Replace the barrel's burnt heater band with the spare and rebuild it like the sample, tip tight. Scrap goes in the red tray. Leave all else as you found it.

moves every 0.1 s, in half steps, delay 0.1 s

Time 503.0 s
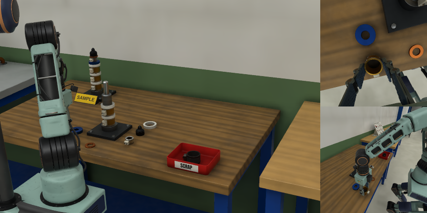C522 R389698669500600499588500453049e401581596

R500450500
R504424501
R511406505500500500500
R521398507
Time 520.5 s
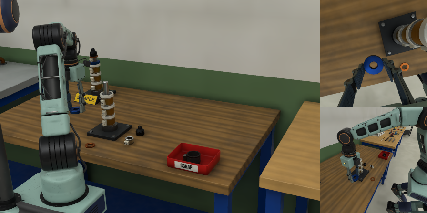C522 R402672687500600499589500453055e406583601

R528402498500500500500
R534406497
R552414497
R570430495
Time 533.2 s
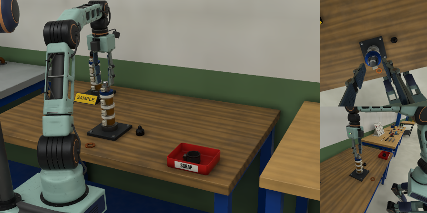C522 R433644682500600500588500453050e415579594

R459514421
R460546425
R465566434
R475582451
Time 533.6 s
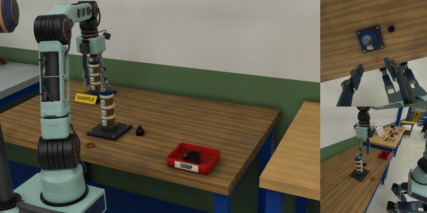C522 R424649666500600500588500453064e413572577

R481592466
R484598474
R487598476
R489598477
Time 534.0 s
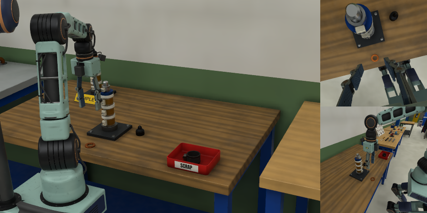C522 R420669658500600500588500453064e413571575

R489598479
R492588483
R494576487
R497560492
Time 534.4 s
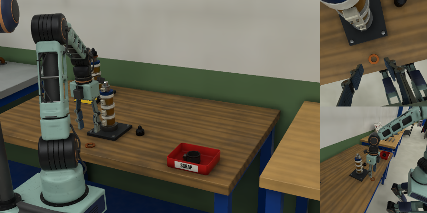C522 R418690654500600499588500453064e412573581

R498536498500498500500
R500516500
R500504500500500500500
hold
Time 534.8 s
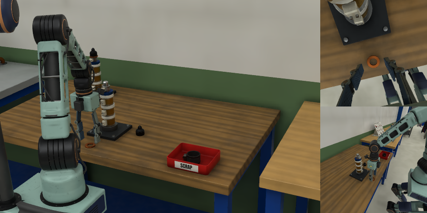C522 R418697653500600499589500454064e412574583

R500500500
R500502500500500500495
R500514500
R500524500
R500526500
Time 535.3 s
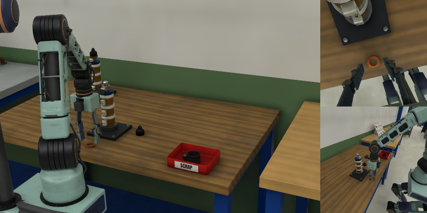C522 R418699653500600499589500454059e412575585

R500518500
R500510500
R500504500
hold
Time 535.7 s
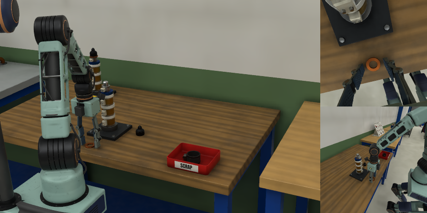C522 R418702653500600499589500454059e412575586

R500502500500500500490
R500502500500500500490
R500502500500500500490
R500502500500500500486
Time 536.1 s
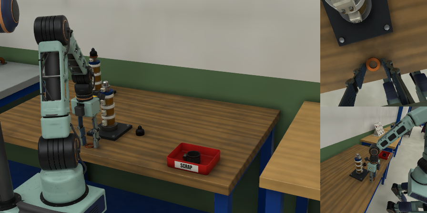C522 R418702653500600499589500454049e412575586

hold
hold
hold
hold
R500498500500500500493
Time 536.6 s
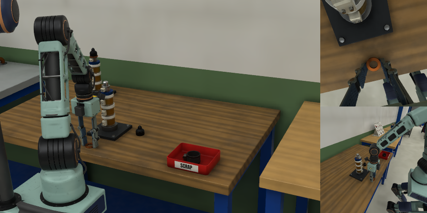C522 R418702653500600499589500454041e412575586

R500476500500500500504
R500448500
R501420504
R503404508
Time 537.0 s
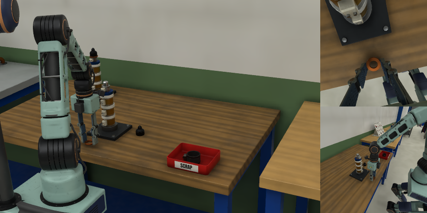C522 R418694653500600500589500454041e412573580

R508398515
R511398519
R511398521
R511398521
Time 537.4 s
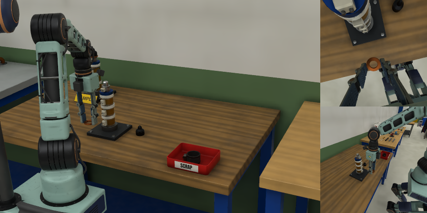C522 R420672657500600500589500454041e413571574

R513400524
R518404532
R527416549
R533436566
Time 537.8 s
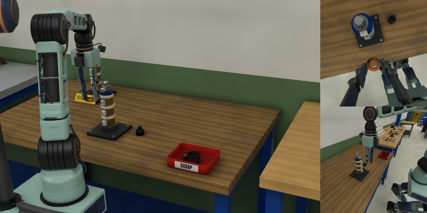C522 R423650663500600500589500454041e414572578

R539462578
R541482577
R535496566e505534570
R527502549
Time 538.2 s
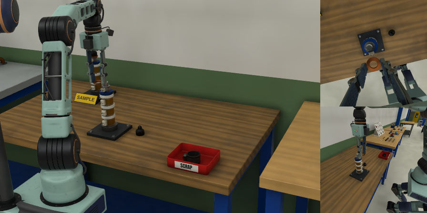C522 R431643678499600499589500454041e416579594

R516502532
R513502520
R506502511
hold
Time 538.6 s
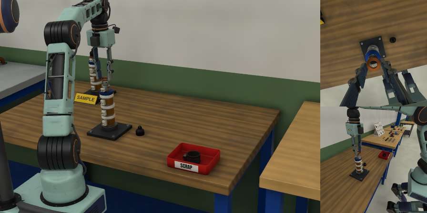C522 R435643685500600499589500454041e417582600

hold
hold
R498502498
R496504497
